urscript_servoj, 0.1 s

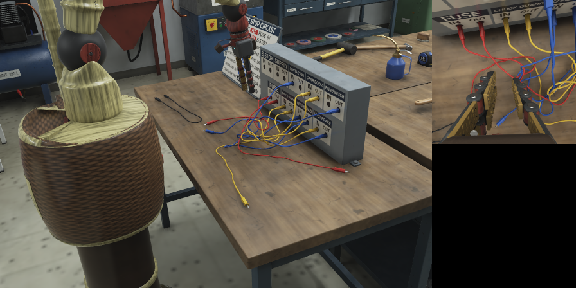R joints -14 13 36 95 -6 27 26, 584 128 168, 16 -1 -99, -11 -99 -1, 26. Torso joints 353. Base. Camera -38 -1174 716, 30 83 -47, 92 -38 -7
servoj([-0.2465, 0.2347, 0.6210, 1.6660, -0.1018, 0.4685, 0.4461])
rq_move(205)
set_torso([0.353])
set_base([0.000, 0.000, 0.0000])

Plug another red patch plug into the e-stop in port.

servoj([-0.1711, 0.1599, 0.6068, 1.7353, -0.0598, 0.5564, 0.4548])
set_base([0.000, 0.000, 0.0003])
